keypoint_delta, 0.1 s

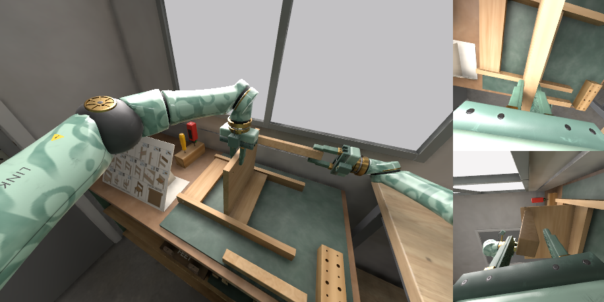R 332 349 454, -88 0 47, 9 98 16, 60. L 37 334 401, -1 100 -1, 89 0 -46, 20. Base. Head 3 36. Camera 608, 0 59 80, 100 0 0

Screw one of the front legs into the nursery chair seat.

R499501499483515468517480534 L500500500484499508519500490 B500500500
